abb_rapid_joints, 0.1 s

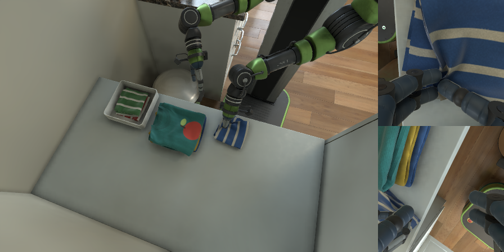R joints 39 -18 109 61 -78 98, 405 -295 110, 30 23 -93, -74 -56 -37, 63, tips 0 -40 146, 12 40 147, -12 40 147. L joints -48 17 62 -39 -58 -112, 480 -126 20, 3 0 -100, 100 9 3, 0, tips 0 5 139, 12 -8 143, -12 -10 143. Torso joints 767. Base. Camera 847 -91 831, -32 -20 -93, -43 90 -5
T_ROB_R: MoveAbsJ [38.6,-18.1,109.5,61.0,-78.3,97.8], vmax, fine, tool0;
T_ROB_R: g_MoveTo 63.3;
T_ROB_R: Set_thumb [0.0,-40.4,145.9];
T_ROB_R: Set_index [11.5,40.1,146.8];
T_ROB_R: Set_middle [-11.5,39.9,147.0];
T_ROB_L: MoveAbsJ [-47.7,17.3,62.0,-38.9,-57.7,-112.2], vmax, fine, tool0;
T_ROB_L: g_MoveTo 0.0;
T_ROB_L: Set_thumb [0.0,5.5,139.3];
T_ROB_L: Set_index [11.5,-8.0,142.6];
T_ROB_L: Set_middle [-11.5,-9.5,143.0];
Set_torso [767.1];
Set_base [0.0,0.0,0.0];

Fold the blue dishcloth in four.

T_ROB_R: g_MoveTo 63.9;
T_ROB_R: Set_thumb [0.0,-40.7,145.9];
T_ROB_R: Set_index [11.5,40.5,146.9];
T_ROB_R: Set_middle [-11.5,40.3,147.1];
T_ROB_L: MoveAbsJ [-47.5,17.3,61.9,-39.4,-57.0,-111.9], vmax, fine, tool0;
T_ROB_L: g_MoveTo 9.4;
T_ROB_L: Set_thumb [0.0,15.0,143.2];
T_ROB_L: Set_index [11.5,-14.6,144.6];
T_ROB_L: Set_middle [-11.5,-15.1,145.0];
Set_base [-0.2,0.0,0.0];
